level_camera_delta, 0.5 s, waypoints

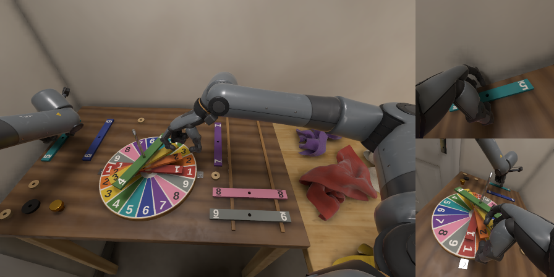R -75 428 358, -4 96 -27, -96 4 28, 25, tips 17 18 108, 26 75 109, 6 44 75, -13 40 67. L -562 504 493, -1 96 27, 99 -3 16, 24, tips 17 -19 108, 26 -74 109, 6 -43 74, -13 -40 66. Base. Camera 525, 0 72 69, 100 0 0

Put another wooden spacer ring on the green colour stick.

R591546474496433500499t500500500i500500500m500500500r500500500 L500500500500500500501t500500500i499499500m500500499r500500500 B500500500
